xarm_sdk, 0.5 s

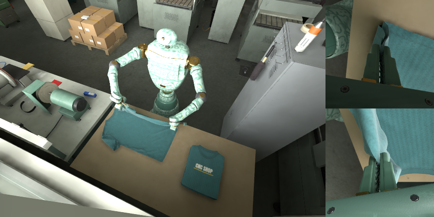R 533 -219 169, -25 0 -97, 97 -1 -25, 4. L 487 259 79, -34 -1 -94, 94 1 -34, 4. Base. Camera 1163 388 1283, -55 -21 -81, -38 93 2
right.set_servo_cartesian([533.2, -219.3, 168.7, -165.3, -0.1, 89.4])
right.set_gripper_position(29)
left.set_servo_cartesian([487.3, 259.1, 79.2, -160.4, 0.2, 90.5])
left.set_gripper_position(29)
base.move(0.0, 0.0, 0.0)

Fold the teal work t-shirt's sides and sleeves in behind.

right.set_servo_cartesian([534.8, -219.3, 166.7, -165.1, 0.2, 89.5])
right.set_gripper_position(22)
left.set_servo_cartesian([487.1, 258.9, 78.7, -160.1, 0.2, 90.5])
left.set_gripper_position(12)
base.move(0.1, 0.0, 0.0)
